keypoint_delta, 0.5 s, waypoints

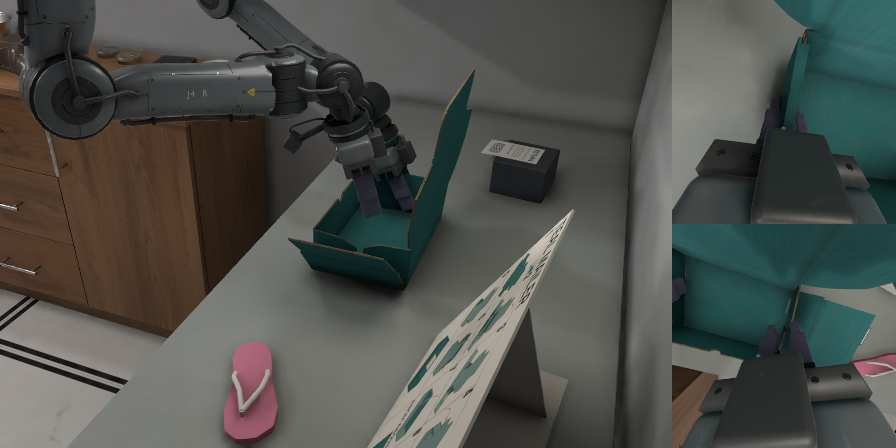R 57 524 918, 28 96 -3, 10 -7 -99, 20. L 147 643 1139, 42 89 -16, -36 0 -93, 14. Base. Camera 670, 0 52 85, 100 0 0

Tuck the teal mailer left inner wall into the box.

R453493480585460461550466465 L500514504506498503503497495 B500500500
